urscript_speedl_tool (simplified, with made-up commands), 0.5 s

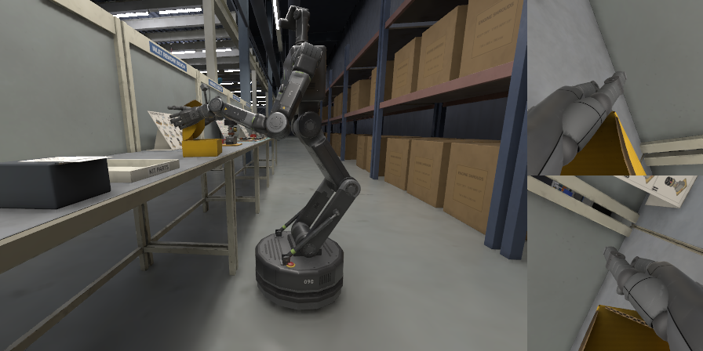R -416 -88 1368, -69 -1 -72, -67 37 64, 0, tips 64 96 80, 23 80 105, 5 85 111, -14 78 106, -28 76 91. L -414 -87 1209, -69 0 73, 67 -38 64, 0, tips 64 -96 80, 23 -81 105, 5 -84 111, -13 -79 106, -31 -71 91. Base. Camera 938, 0 18 98, 100 2 0

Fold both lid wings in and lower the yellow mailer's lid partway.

right: speedl(in_tool([0.011, 0.024, -0.025, 0.00, 0.00, 0.00]), a=5)
right: rq_move(255)
right: set_thumb([0.000, 0.000, 0.000])
right: set_index([0.000, 0.000, 0.000])
right: set_middle([0.000, 0.000, 0.000])
right: set_ring([0.000, 0.000, 0.000])
right: set_little([-0.009, -0.013, -0.002])
left: speedl(in_tool([0.000, 0.000, 0.000, 0.00, 0.00, 0.00]), a=5)
left: rq_move(255)
left: set_thumb([0.002, 0.001, -0.001])
left: set_index([0.000, 0.000, 0.000])
left: set_middle([0.000, 0.000, 0.000])
left: set_ring([0.000, 0.000, 0.000])
left: set_little([-0.001, 0.007, 0.001])
set_base([0.000, 0.000, 0.000])
